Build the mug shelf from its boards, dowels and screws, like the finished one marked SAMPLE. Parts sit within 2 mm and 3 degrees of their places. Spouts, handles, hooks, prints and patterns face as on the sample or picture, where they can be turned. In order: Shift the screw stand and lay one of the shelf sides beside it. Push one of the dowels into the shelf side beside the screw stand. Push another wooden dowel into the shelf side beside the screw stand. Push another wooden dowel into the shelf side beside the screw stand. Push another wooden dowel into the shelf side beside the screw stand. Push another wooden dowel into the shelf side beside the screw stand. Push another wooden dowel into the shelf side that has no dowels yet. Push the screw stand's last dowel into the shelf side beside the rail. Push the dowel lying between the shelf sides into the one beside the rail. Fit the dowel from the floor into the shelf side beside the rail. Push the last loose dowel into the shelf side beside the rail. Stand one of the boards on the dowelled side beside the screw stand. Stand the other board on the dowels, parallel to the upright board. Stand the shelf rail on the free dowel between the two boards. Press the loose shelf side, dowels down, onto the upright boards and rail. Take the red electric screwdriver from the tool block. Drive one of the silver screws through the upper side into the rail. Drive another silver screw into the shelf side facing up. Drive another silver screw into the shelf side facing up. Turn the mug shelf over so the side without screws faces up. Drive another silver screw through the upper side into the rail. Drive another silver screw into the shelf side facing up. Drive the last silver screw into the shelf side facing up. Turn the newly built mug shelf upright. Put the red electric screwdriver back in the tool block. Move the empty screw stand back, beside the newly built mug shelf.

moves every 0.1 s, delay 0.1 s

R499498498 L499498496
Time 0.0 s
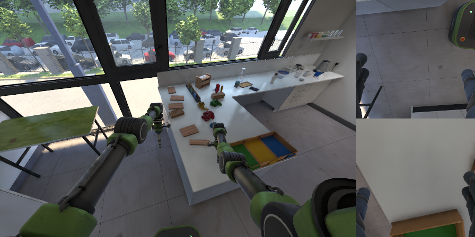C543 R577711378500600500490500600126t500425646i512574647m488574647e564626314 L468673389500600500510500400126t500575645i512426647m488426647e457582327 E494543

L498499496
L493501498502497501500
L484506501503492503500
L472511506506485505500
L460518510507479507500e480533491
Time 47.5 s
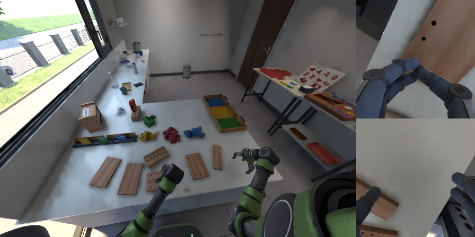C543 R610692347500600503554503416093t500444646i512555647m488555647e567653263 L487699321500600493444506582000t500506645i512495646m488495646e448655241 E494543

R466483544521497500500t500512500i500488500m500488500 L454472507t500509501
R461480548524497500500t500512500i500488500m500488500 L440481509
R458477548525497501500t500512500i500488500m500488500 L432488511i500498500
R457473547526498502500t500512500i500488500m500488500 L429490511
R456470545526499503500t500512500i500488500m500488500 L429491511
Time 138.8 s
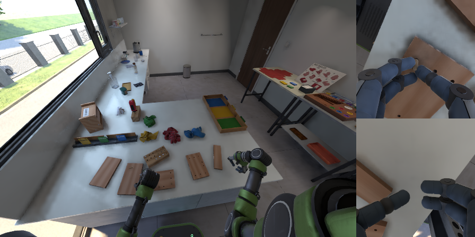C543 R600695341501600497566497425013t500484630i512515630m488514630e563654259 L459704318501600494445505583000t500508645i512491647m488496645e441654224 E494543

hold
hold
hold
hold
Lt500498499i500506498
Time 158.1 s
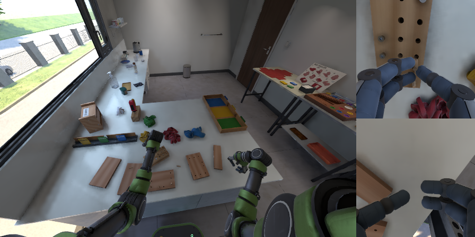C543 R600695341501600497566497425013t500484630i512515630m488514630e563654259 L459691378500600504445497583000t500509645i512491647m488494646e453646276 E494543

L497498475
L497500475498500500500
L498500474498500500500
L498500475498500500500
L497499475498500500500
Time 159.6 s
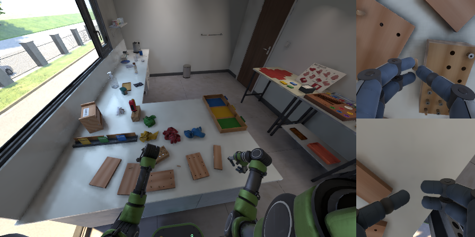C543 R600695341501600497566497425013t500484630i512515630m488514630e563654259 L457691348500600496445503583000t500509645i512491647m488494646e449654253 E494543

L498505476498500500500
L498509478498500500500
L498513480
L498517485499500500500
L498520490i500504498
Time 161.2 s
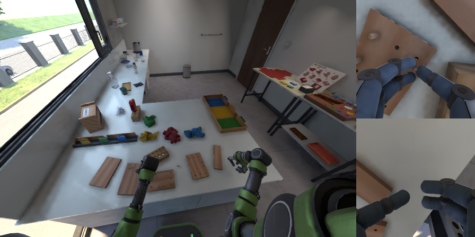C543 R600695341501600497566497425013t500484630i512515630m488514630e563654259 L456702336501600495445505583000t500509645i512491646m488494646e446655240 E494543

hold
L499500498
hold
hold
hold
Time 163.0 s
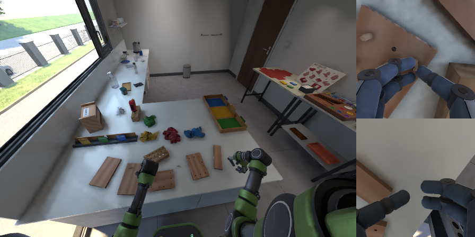C543 R600695341501600497566497425013t500484630i512515630m488514630e563654259 L456705336502600501445500583000t500509645i512491646m488494646e445655237 E494543

L500500499t500502500i500498500m500498500
Lt500503500i500497500m500497500
Lt500504500i500496500m500495500
hold
Lm500495500
Lt500502500
Li500499500m500497501
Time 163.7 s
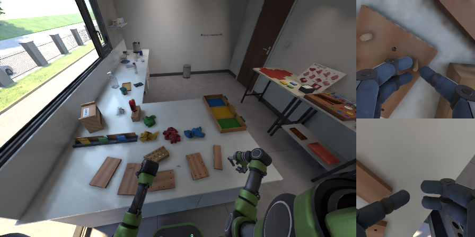C543 R600695341501600497566497425013t500484630i512515630m488514630e563654259 L456705336502600501445500583009t500514645i512487647m488489646e445655237 E494543

hold
L499496499
L499489499501500500500
L501485494503500502500
L504488486507500506500
L506495482509500508500
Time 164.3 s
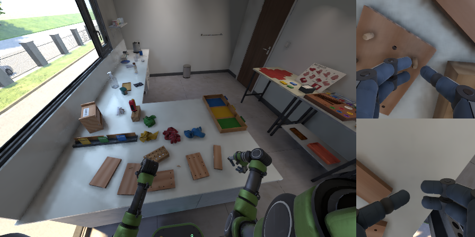C543 R600695341501600497566497425013t500484630i512515630m488514630e563654259 L456702336501600502445499583012t500515645i512486647m488486647e445655236 E494543

L505501485508500507500
L503506492
L501511497
L500515499
L500518499t500501501
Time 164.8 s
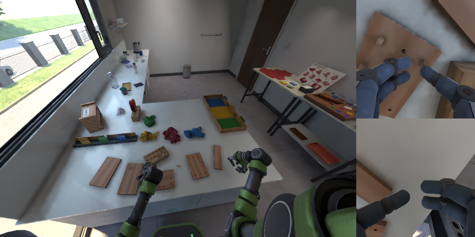C543 R600695342501600497566497425013t500484630i512515630m488514630e563654260 L458703332493599511445487583012t500515645i512486647m488486647e443655230 E494543

L500517498
hold
hold
Lt500503503
Lt500503503
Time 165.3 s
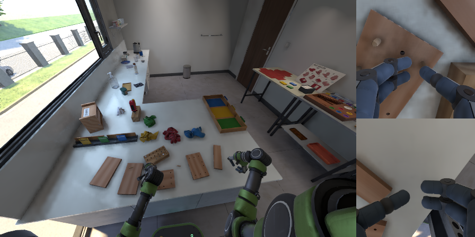C543 R600695342501600497566497425013t500484630i512515630m488514630e563654261 L457705333492599513445485582011t500514644i512486647m488486647e443655230 E494543

hold
L500513498497500499500
L500512498t500504504
L500506498t500505504
L500498498
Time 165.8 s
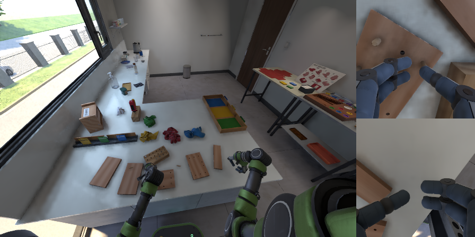C543 R600695342501600497566497425013t500484630i512515630m488514630e563654261 L457704333492599513445484582011t500514645i512486647m488486647e443655230 E494543

L499485499
L499473504t500504502
L501466517499500498500t500501500
L505471532499500498500t500498498
L508481547498500498500t500497498
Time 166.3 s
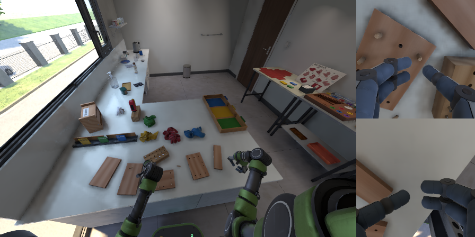C543 R600695341501600497566497425013t500484630i512515630m488514630e563654259 L458696334493599511445487582015t500518648i512486647m488486647e444655231 E494543

L509491557497500498500
L509497562497500498500t500499499
L509499564498500497500
L508499563498500497500
L508498562498500497500
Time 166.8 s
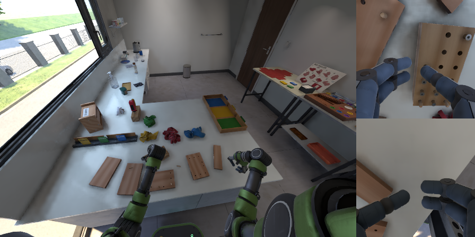C543 R600695341501600497566497425013t500484630i512515630m488514630e563654259 L462693358496600507444493583013t500516645i512486647m488486647e450653255 E494543

L508498558
L508499554499500498500
L506502542
L504504529500501498500
L502504515
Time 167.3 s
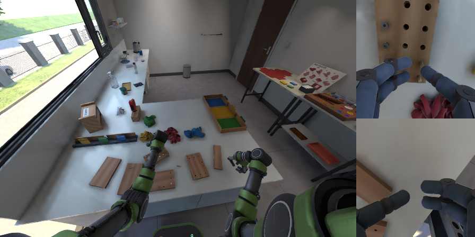C543 R600695341501600497566497425013t500484630i512515630m488514630e563654259 L465694381499600504444496583013t500516645i512486647m488486647e455645279 E494543

L500501506500500499500
hold
hold
hold
L499506499m500501500
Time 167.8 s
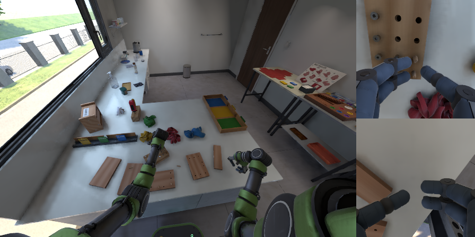C543 R600695341501600497566497425013t500484630i512515630m488514630e563654259 L466694384500600503444497583013t500516645i512486647m488486647e456642283 E494543

L499513499t500497499i500503499m500503499
L499517499t500498500i500501500m500502500
L499516499t500497499i500502499m500502499
L499510499i500502499m500502499
Lt500500501i500500501m500499500
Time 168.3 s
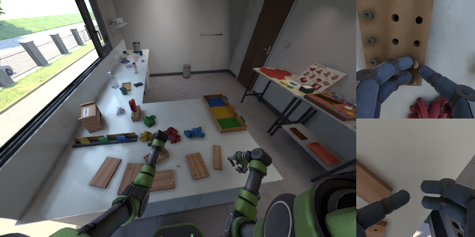C543 R600695341501600497566497425013t500484630i512515630m488514630e563654259 L466700384500600503444497583008t500513645i512487646m488488646e456642283 E494543

L499501499t500501501i500499501m500499501
Li500499501m500499501
hold
hold
hold
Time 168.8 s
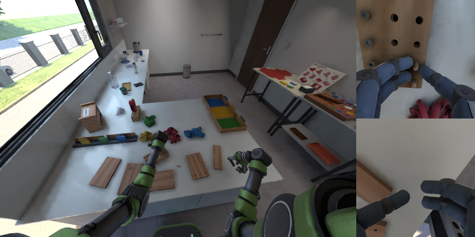C543 R600695341501600497566497425013t500484630i512515630m488514630e563654259 L466701384500600503444497583009t500514646i512488647m488487647e456642283 E494543

hold
hold
hold
hold
hold
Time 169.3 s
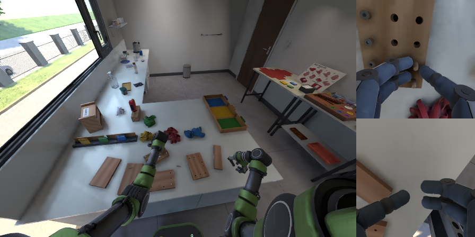C543 R600695341501600497566497425013t500484630i512515630m488514630e563654259 L466701384500600503444497583009t500514646i512487647m488487647e456642283 E494543

hold
hold
Li500499500
hold
hold
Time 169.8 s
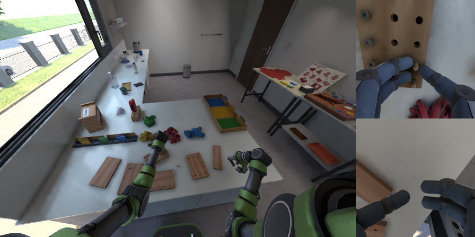C543 R600695341501600497566497425013t500484630i512515630m488514630e563654259 L466701384500600503444497583009t500514646i512487646m488487647e456642283 E494543

hold
hold
hold
Lt500495500i500504500m500505500
hold
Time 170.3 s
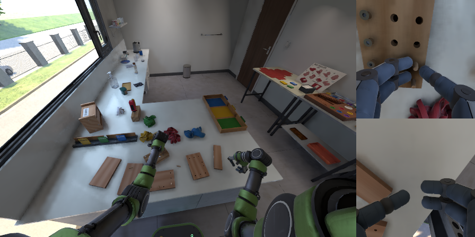C543 R600695341501600497566497425013t500484630i512515630m488514630e563654259 L466701384500600503444497583009t500514646i512487646m488487647e456642283 E494543

Lt500495500i500505500m500505500
Lt500495500i500505500m500506500
Lt500498499i500501499m500502499
Lt500497498i500502499
Lt500495498i500505498m500502499
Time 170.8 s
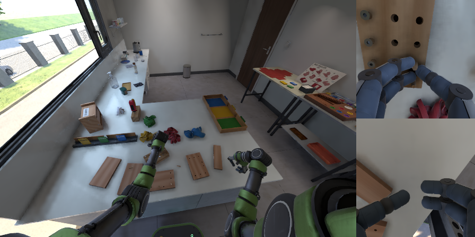C543 R600695341501600497566497425013t500484630i512515630m488514630e563654259 L466700384500600503444497583000t500509646i512490647m488494646e456642283 E494543

hold
Lt500496499i500505499
hold
hold
hold
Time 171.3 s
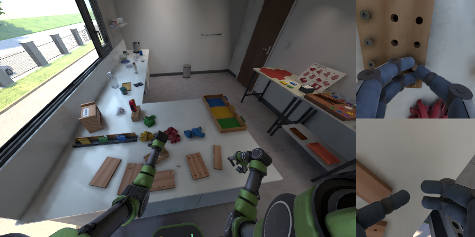C543 R600695341501600497566497425013t500484630i512515630m488514630e563654259 L466700384500600503444497583000t500507645i512490647m488496646e456642283 E494543

hold
hold
hold
hold
hold
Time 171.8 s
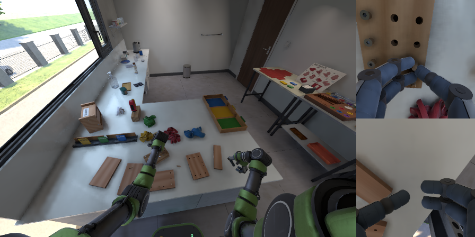C543 R600695341501600497566497425013t500484630i512515630m488514630e563654259 L466700384500600503444497583000t500507645i512490647m488496646e456642283 E494543

hold
hold
L499496499
L499492499
L499488499
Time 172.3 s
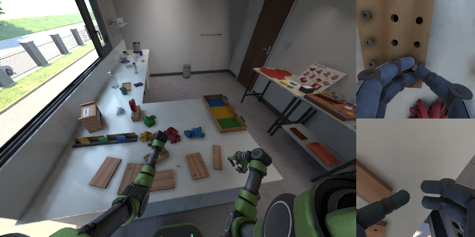C543 R600695341501600497566497425013t500484630i512515630m488514630e563654259 L466700384500600503444497583000t500507645i512490647m488496646e456642283 E494543

L500486499
L500486499
L500486499
L499486499
L500486497
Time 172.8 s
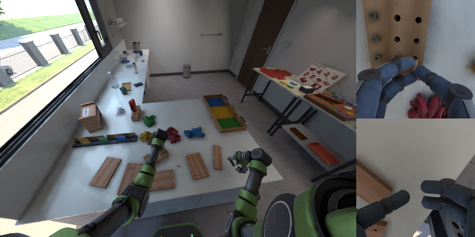C543 R600695341501600497566497425013t500484630i512515630m488514630e563654259 L466695384500600504444497583000t500507645i512490647m488496646e456642283 E494543

L502487493
L506490487
L509494482499500500500
L511497479
L511499478498500500500
